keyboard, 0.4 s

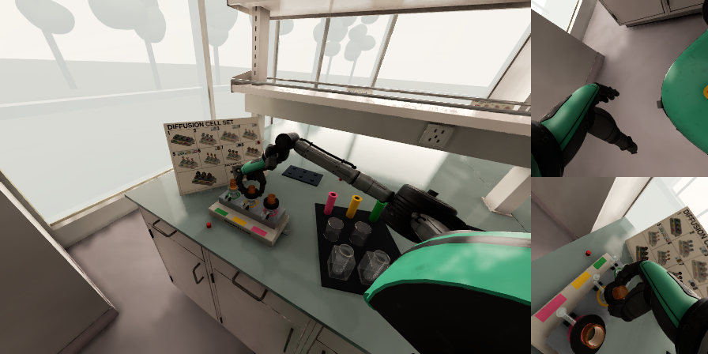R -29 378 492, 1 100 0, -95 1 31, 44, tips 15 17 124, 24 76 125, 6 77 125, -9 40 62, -21 40 55. L -312 925 -182, -7 98 -20, 47 -14 -87, 96, tips 15 12 123, 21 -106 124, 4 -106 125, -13 -107 122, -28 -104 102. Base. Head -32 28. Camera 1344, 3 54 84, 100 -5 0

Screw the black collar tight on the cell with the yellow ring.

R> w1 e46 x15 thumb 1 -3 2 index 1 1 1 middle -1 1 1 ring -1 0 -3 little 0 1 -3
